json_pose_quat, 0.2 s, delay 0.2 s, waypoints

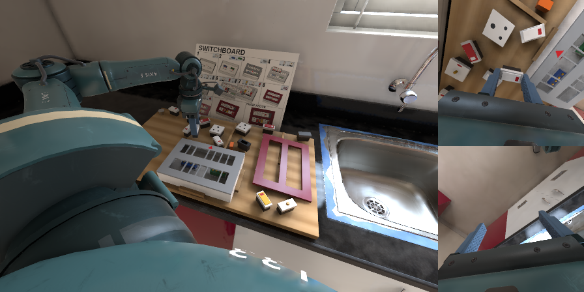R 390 -546 301, 0 0 -100, 0 100 0, 110. L 364 488 86, 0 0 -100, -72 -69 0, 44. Base. Head 47 43. Camera 85 61 468, 49 54 -69, 74 -68 0
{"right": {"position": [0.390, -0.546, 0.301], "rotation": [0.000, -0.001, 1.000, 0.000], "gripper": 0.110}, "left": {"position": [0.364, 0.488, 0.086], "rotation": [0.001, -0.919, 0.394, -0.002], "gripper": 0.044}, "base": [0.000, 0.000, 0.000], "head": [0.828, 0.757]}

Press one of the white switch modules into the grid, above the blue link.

{"right": {"position": [0.390, -0.546, 0.300]}, "left": {"position": [0.350, 0.481, 0.110], "rotation": [-0.001, -0.989, 0.151, 0.000], "gripper": 0.033}, "base": [-0.001, 0.000, 0.000], "head": [0.825, 0.756]}
